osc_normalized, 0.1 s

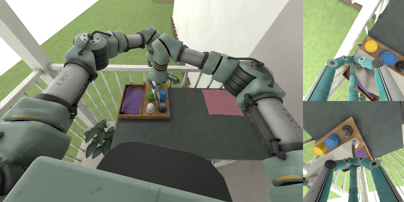R 526 80 265, 8 12 -99, -65 76 4, 0, tips 0 -8 144, 5 2 143, -8 4 144. L 746 120 261, 44 -3 -90, -31 -94 -12, 3, tips 0 12 145, 7 -4 145, -7 -4 145. Base. Head 12 52. Camera 97 16 707, 61 12 -79, 20 -98 0

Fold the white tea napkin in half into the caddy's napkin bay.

[0.000, 0.000, 0.000, 0.000, 0.000, 0.000, 1.00, 0.000, 0.000, 0.000, 0.000, 0.000, 0.000, 0.000, 0.000, 0.000, 0.000, 0.000, 0.000, 0.000, 0.000, 0.000, 1.00, 0.000, 0.000, 0.000, 0.000, 0.000, 0.000, 0.000, 0.000, 0.000, -0.036, 0.142, -0.002, 0.000, 0.000]
